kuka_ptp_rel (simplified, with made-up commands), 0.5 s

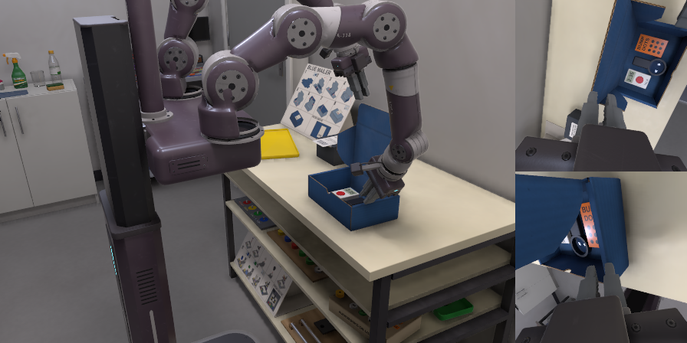R joints 16 57 20 91 61 40 -72, 434 -167 102, 1 59 -81, -3 -81 -59, 12. L joints -21 17 33 79 -2 30 -66, 530 10 324, 33 -11 -94, -94 -5 -33, 12. Torso joints 791. Base. Camera -246 -1017 635, 37 84 -39, 91 -41 -4

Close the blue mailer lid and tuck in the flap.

R: PTP_REL {A1 -0.03, A2 0.05, A3 0.01, A4 -0.06, A5 0.05, A6 0.00, A7 -0.02}
L: PTP_REL {A1 -0.43, A2 3.64, A3 -1.67, A4 -4.06, A5 0.77, A6 1.55, A7 -3.95}
